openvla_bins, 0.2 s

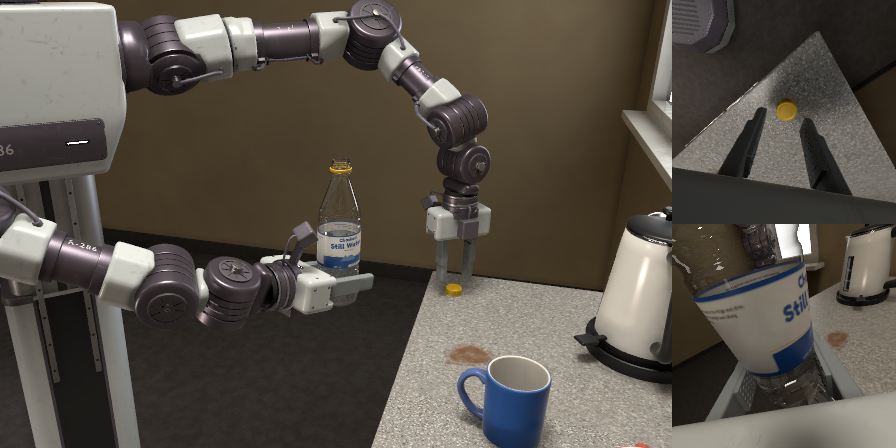R 25 75 919, 71 -5 70, 68 27 -68, 57. L 225 101 1161, -1 94 35, 94 -11 32, 44. Camera 554, 0 -93 -37

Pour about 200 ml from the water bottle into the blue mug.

127 128 128 128 128 128 134 116 111 108 111 139 143 206
